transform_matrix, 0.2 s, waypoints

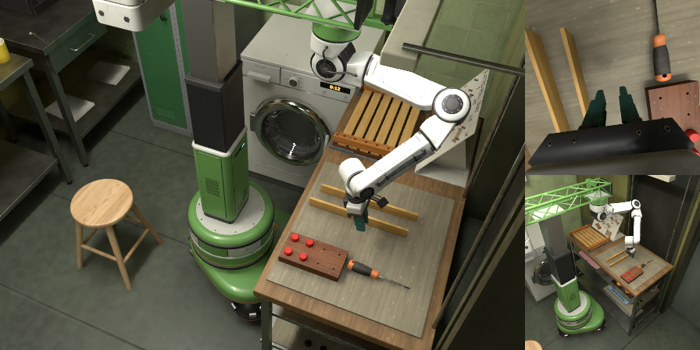R 547 -216 959, 26 -1 -97, -2 -100 0, 26. Base. Camera 673 -1287 2311, -28 62 -73, 91 40 -1
matrix: 0.966 -0.019 0.257 0.547 -0.017 -1.000 -0.008 -0.216 0.257 0.004 -0.966 0.959; gripper: 0.026
base: 0.000 0.000 0.000

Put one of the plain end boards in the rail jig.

matrix: 0.998 -0.008 0.062 0.525 -0.008 -1.000 0.000 -0.160 0.062 0.000 -0.998 0.951
